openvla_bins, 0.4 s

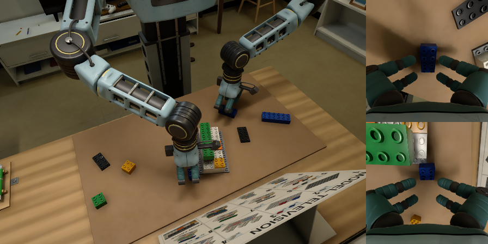R 11 141 718, 5 65 76, 9 75 -65, 33, tips 19 -25 109, 19 25 109, -19 25 109, -19 -25 109. L 165 -54 893, 5 65 75, -50 67 -55, 36, tips 19 26 111, 19 -26 110, -19 -26 110, -19 26 110. Base. Camera 682, -5 -66 -75

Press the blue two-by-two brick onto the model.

128 131 131 127 128 127 75 128 128 128 128 128 128 128 128 128 128 128 128 128 128 128 128 128 128 82 128 128 128 128 128 128 128 128 128 128 128 128 128 128 128
